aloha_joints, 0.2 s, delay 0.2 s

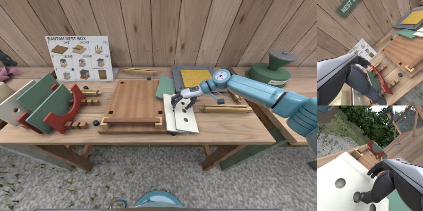R joints 80 40 -83 77 128 -56 -72, 533 -117 64, 1 28 -96, 1 96 28, 57, tips 15 11 124, 24 83 125, 6 83 125. L joints 36 100 13 120 101 -89 32, 372 399 358, 0 0 -100, -100 0 0, 96, tips 15 12 123, 23 -106 124, 6 -106 125. Torso joints 289. Base. Head 0 48. Camera 154 0 492, 67 0 -74, 0 -100 0
[0.636, 1.738, 0.234, 2.095, 1.754, -1.558, 0.555, 1.00, 0.015, 0.012, 0.123, 0.023, -0.106, 0.124, 0.006, -0.106, 0.125, 1.403, 0.700, -1.450, 1.342, 2.230, -0.974, -1.254, 0.60, 0.015, 0.011, 0.124, 0.024, 0.083, 0.125, 0.006, 0.083, 0.125, 0.289, 0.000, 0.000, 0.000, 0.001, 0.838]

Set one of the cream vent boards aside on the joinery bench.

[0.635, 1.739, 0.234, 2.094, 1.755, -1.557, 0.554, 1.00, 0.015, 0.012, 0.123, 0.023, -0.106, 0.124, 0.006, -0.106, 0.125, 1.356, 0.666, -1.447, 1.301, 2.219, -0.950, -1.292, 0.60, 0.015, 0.010, 0.124, 0.024, 0.083, 0.125, 0.006, 0.084, 0.125, 0.289, 0.000, 0.000, 0.000, 0.000, 0.838]
